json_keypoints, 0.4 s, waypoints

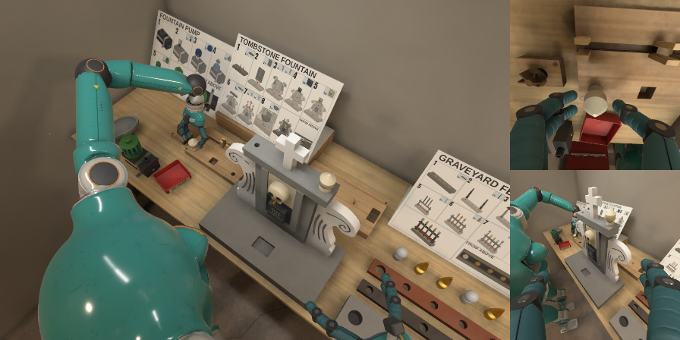R 331 -296 429, 28 84 -47, 95 -32 0, 126, tips 0 -75 145, 12 74 147, -12 74 147. L 368 458 73, -24 -7 -97, 30 -95 0, 50, tips 0 34 146, 12 -33 147, -12 -33 147. Base. Camera 107 -317 1063, 31 45 -83, 82 -57 0
{"right": {"points": [297.1, -396.4, 484.8, 261.8, -272.5, 428.8, 400.3, -319.2, 429.0], "thumb": [0.0, -74.6, 145.4], "index": [11.5, 73.6, 147.1], "middle": [-11.5, 73.8, 146.8]}, "left": {"points": [396.5, 467.0, 189.5, 378.7, 424.6, 73.2, 357.4, 491.4, 73.2], "thumb": [0.0, 34.0, 145.8], "index": [11.5, -33.2, 146.9], "middle": [-11.5, -33.2, 146.6]}, "base": [0.0, 0.0, 0.000]}

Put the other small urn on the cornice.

{"right": {"points": [297.1, -396.5, 484.7, 261.8, -272.5, 428.7, 400.3, -319.2, 428.8], "thumb": [0.0, -74.7, 145.4], "index": [11.5, 72.7, 146.4], "middle": [-11.5, 73.7, 146.9]}, "left": {"points": [395.0, 466.6, 181.5, 374.9, 432.0, 65.2, 358.5, 483.5, 65.2], "thumb": [0.0, 25.1, 145.8], "index": [11.5, -24.5, 147.0], "middle": [-11.5, -25.4, 146.7]}}
